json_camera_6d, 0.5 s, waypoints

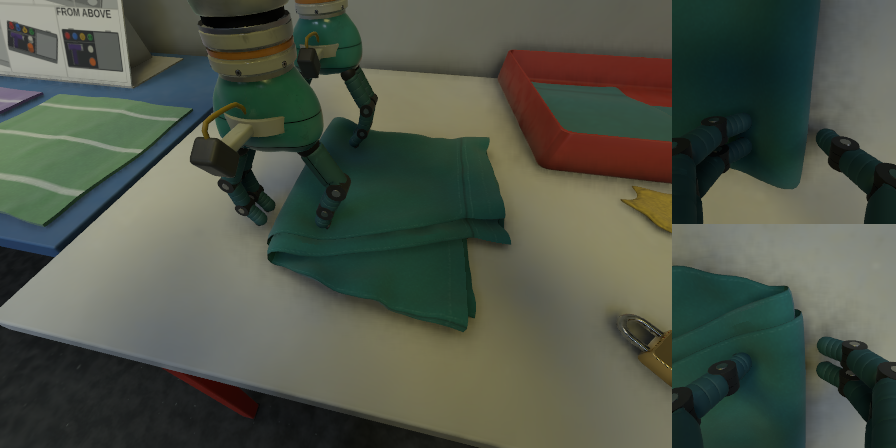R -49 -14 305, 5 68 73, -97 -15 21, 54, tips 0 -36 146, 12 35 146, -12 35 147. L -3 -141 420, 9 69 72, -96 -14 25, 53, tips 0 36 146, 12 -35 146, -12 -35 146. Base. Head 22 48. Camera 1043, 0 -67 -74
{"right": {"position": [-0.049, -0.014, 0.305], "rotation": [-0.255, 0.721, -0.645, -0.966, -0.152, 0.211], "gripper": 0.054, "thumb": [0.000, -0.036, 0.146], "index": [0.012, 0.035, 0.146], "middle": [-0.012, 0.035, 0.147]}, "left": {"position": [-0.003, -0.141, 0.420], "rotation": [-0.269, 0.712, -0.649, -0.959, -0.138, 0.246], "gripper": 0.053, "thumb": [0.000, 0.036, 0.146], "index": [0.012, -0.035, 0.146], "middle": [-0.012, -0.035, 0.146]}, "base": [0.000, 0.000, 0.000], "head": [0.382, 0.836]}

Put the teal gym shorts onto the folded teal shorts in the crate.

{"right": {"position": [-0.049, -0.007, 0.312], "rotation": [-0.255, 0.721, -0.644, -0.966, -0.153, 0.211], "gripper": 0.054, "thumb": [0.000, -0.036, 0.146], "index": [0.012, 0.034, 0.147], "middle": [-0.012, 0.035, 0.147]}, "left": {"position": [-0.002, -0.134, 0.428], "rotation": [-0.269, 0.712, -0.648, -0.959, -0.138, 0.246], "gripper": 0.055, "thumb": [0.000, 0.036, 0.146], "index": [0.012, -0.035, 0.146], "middle": [-0.012, -0.035, 0.146]}, "base": [0.000, 0.000, 0.000], "head": [0.381, 0.836]}
